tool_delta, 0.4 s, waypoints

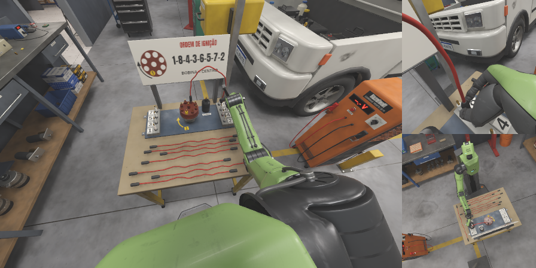R 134 569 639, -49 70 51, 79 12 60, 2, tips 18 35 124, 20 59 125, 7 45 62, -10 43 56. Base. Head -18 56. Camera 698, 0 83 56, 100 0 0

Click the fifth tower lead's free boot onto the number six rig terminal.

R498502501500499500498t503521492i500480491m500500500r500500500 B500500500
